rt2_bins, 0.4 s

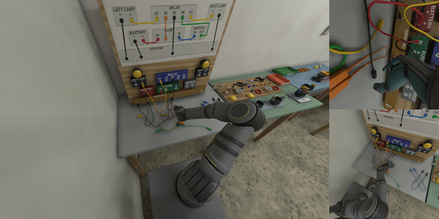R 525 -124 35, 30 -63 -72, 90 43 0, 25, tips 13 13 104, 13 65 105, 5 37 62. Base. Head -15 48. Camera 16 138 669, 65 -17 -74, -26 -97 0

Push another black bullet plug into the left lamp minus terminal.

0 132 127 114 128 128 124 204 128 132 128 128 123 128 128 128 128 128 128 128 128 128
